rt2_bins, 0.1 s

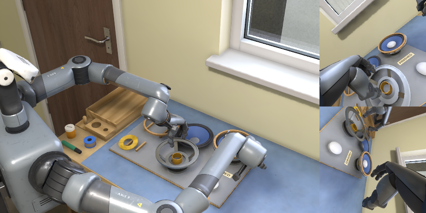R 718 -349 189, 62 -11 -78, 23 97 5, 67, tips 17 5 124, 27 88 125, 6 89 125, -13 40 66. L 588 -67 153, 0 -2 -100, -97 -26 0, 46, tips 17 -15 124, 26 -78 125, 6 -78 125, -13 -40 67. Base. Camera -146 -1007 1193, 46 66 -59, 80 -60 -4

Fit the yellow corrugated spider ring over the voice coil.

0 128 128 128 128 128 128 77 128 128 128 128 128 128 128 128 128 128 128 128 128 128 128 128 128 128 130 128 129 128 129 125 128 128 131 127 128 128 128 128 128 128
